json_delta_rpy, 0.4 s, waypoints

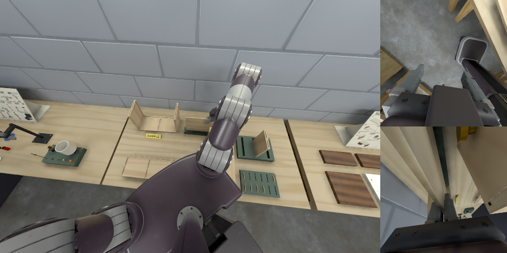R 327 -408 970, 37 43 -82, -76 65 0, 10. L 104 462 1080, 0 0 -100, 1 -100 0, 94. Base. Head -34 60. Camera -5 -38 1734, 41 -28 -87, -57 -82 0

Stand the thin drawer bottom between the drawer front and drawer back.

{"right": {"position": {"x": 0.0, "y": 0.0, "z": 20.0}, "rotation": {"roll": -0.1, "pitch": -0.2, "yaw": -0.1}, "grip": 0.00}, "left": {"position": {"x": 0.3, "y": 0.5, "z": -0.2}, "rotation": {"roll": 0.0, "pitch": 0.2, "yaw": -0.4}}, "base": {"forward": -0.4, "left": -0.3, "turn_left": 0.0}}
